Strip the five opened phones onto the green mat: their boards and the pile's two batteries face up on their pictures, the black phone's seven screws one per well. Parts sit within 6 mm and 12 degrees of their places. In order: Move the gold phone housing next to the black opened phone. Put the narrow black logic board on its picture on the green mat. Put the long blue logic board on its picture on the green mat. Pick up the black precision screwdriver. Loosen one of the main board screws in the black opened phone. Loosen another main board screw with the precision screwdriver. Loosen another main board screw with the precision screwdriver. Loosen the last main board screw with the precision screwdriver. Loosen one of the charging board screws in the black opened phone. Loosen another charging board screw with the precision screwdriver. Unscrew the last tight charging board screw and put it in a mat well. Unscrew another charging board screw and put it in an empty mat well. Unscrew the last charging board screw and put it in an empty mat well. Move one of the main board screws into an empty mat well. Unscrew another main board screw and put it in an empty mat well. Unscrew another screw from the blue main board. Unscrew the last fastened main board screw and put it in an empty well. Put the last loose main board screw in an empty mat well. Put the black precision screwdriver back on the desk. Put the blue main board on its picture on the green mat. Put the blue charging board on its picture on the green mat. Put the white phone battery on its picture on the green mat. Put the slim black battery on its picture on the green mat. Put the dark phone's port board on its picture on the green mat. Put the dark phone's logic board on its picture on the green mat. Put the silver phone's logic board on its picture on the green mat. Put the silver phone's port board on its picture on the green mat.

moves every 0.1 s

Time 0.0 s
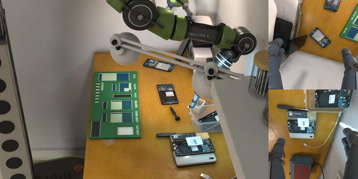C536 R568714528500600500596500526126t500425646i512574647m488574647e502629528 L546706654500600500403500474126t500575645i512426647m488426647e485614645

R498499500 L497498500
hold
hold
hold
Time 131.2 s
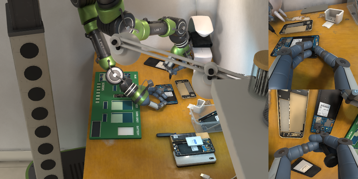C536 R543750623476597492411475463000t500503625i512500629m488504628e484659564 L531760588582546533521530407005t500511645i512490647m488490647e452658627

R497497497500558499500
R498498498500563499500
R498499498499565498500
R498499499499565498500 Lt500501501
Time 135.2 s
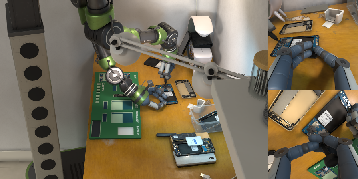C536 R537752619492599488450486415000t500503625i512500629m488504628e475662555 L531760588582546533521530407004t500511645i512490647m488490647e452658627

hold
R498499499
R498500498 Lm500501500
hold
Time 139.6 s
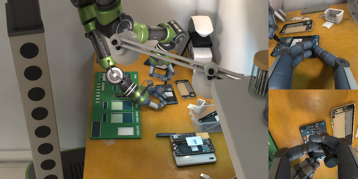C536 R532753616515599502598485511000t500504625i512500629m488504628e483660562 L531760588582546533521530407004t500511646i512490647m488490646e452658627

R501500491499423501500 Lt500501500
R503500492499423501500
R504500493498424500500
R506500494498424500500
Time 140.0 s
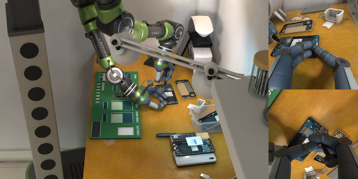C536 R533753614508599513553485584000t500504625i512500629m488504628e484659565 L531760588582546533521530407004t500511645i512490647m488490646e452658627

R507500496499424500500 Lm500500501
R508500498499424500500
R508500500499424500500
R507500503499424499500
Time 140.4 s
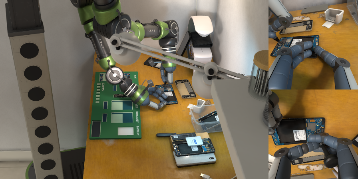C536 R536753613495599514468485594000t500504625i512499628m488504628e481660563 L530760588582546533521530407005t500511645i512490647m488490647e452658627

R506501504500423499500
R505500506500423499500
R504500507500424499500
R502500508500424499500 Lm500501499
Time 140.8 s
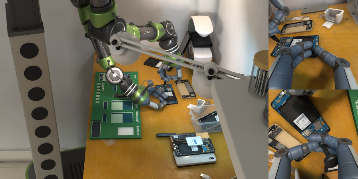C536 R538753615486599505407485533000t500504625i512499628m488504628e477661559 L530760588582546533521530407005t500511645i512490647m488490647e452658627

R500500508500427499500
R499500507501432499500
R498500507501439499500
R497500505501458499500
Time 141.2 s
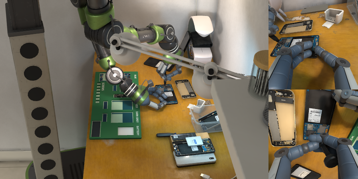C536 R537753617487599494411485457000t500504625i512499628m488504628e475662556 L531760588582546533521530407004t500511645i512490647m488490646e452658627

R497500502
R498499500501493500500 Lm500501500
R499497499
R499495499
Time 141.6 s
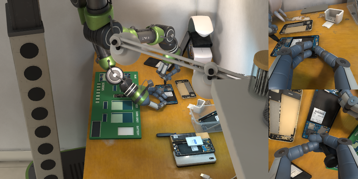C536 R537753617488599493416486447000t500504625i512499628m488504628e474662555 L531760588582546533521530407004t500511645i512490647m488490646e452658627

R499495500
R499496500
hold
Lt500500501
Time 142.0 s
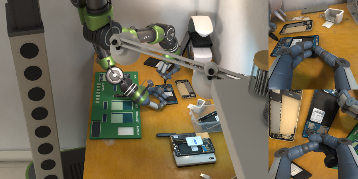C536 R537752617488599493416486447000t500504625i512499628m488504628e474662554 L531760588582546533521530407004t500511645i512490647m488490647e452658627

hold
hold
hold
Lt500501500
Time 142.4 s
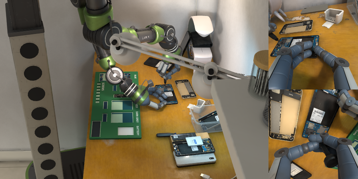C536 R537752617488599493416486447000t500504625i512499628m488504628e474662554 L531760588582546533521530407004t500510646i512490647m488490647e452658627

hold
Lt500502500
hold
hold
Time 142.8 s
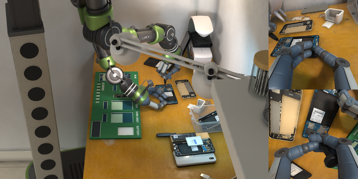C536 R537752617488599493416486447000t500504625i512499628m488504628e474662554 L531760588582546533521530407004t500511645i512490647m488490647e452658627

L499496501
R499499500 L499492502
L497488504498497502500
R499498501 L494486507494494503500t500499500m500499500
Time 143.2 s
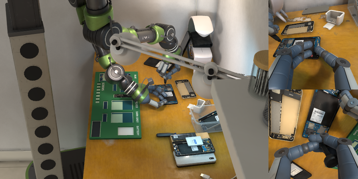C536 R537752617488599493416486447000t500504625i512499628m488504628e474662554 L530757589581548534522529407005t500512646i512490647m488491646e449660631

L492488509488489506500
R499498500 L491492511482484507500
R499498500 L491496512478481507500
L490499513477479506500
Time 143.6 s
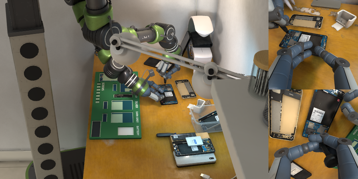C536 R537751618488599493416486447000t500504625i512499628m488504628e473662554 L527755593570561536537512408004t500511646i512490647m488490647e443662640

L489500515476479504500
R499498500 L488500516475479502500
L488500516475479499500
R499497500 L488500516475479496500
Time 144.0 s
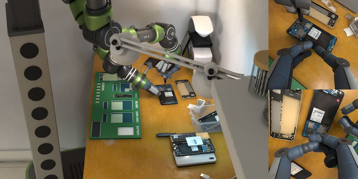C536 R537751618488599493416486447000t500504625i512499628m488504628e473662554 L523756598560573533559488420004t500511646i512490647m488490647e438663646

R500495500 L489500516476479494500
R501493499500504500500 L490498515477479493500
R501494499500518500500 L492498514477479498500
R500496498500534500500 L494497512476480504500
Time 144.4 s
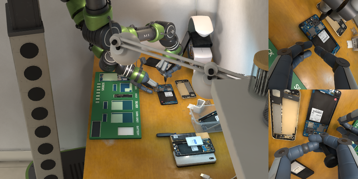C536 R537749617487599494411485457000t500504625i512499628m488504628e473662554 L520755603556579526575465443004t500511646i512490647m488490647e435663651

R500498499499545500500 L496497513475482508500
R501499499499550500500 L497496513474483509500
R502499500500551500500 L497496513474483507500
R502499500500552500500 L497496512473483505500
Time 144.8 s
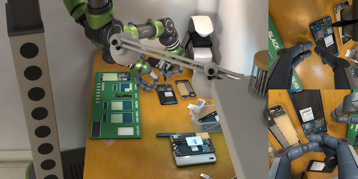C536 R538749617485599502402485512000t500504625i512499628m488504628e475662556 L519755607544589510587460472004t500511646i512490647m488490647e430663656

R502499499500552500500 L497496512473483503500
R502499498500552500500 L497497513473483502500
R502499498500551500500 L498496512473483499500
R501500499500551500500 L498497512473483497500
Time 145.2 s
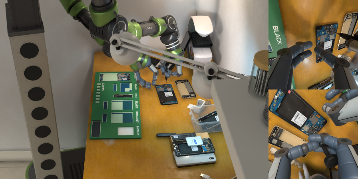C536 R539749617489599511426484566000t500504625i512499628m488504628e478661561 L518754611542590489591458504004t500511646i512490647m488490647e424662660

R501500499500551500500 L499497511473482495500
R501500499500551500500 L499498511473482493500
R501499499500551500500 L500498511473482493500
R501499499500549500500 L501498511475484493500
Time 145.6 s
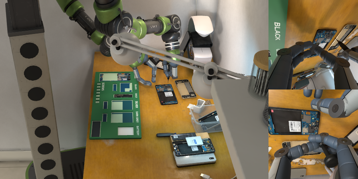C536 R539749617497599516477484596000t500504625i512499628m488504628e483659565 L519753615552580472584458535004t500511646i512490647m488490647e419661662

R500499498500535500500 L502498507482488495500
hold
L500499500
hold
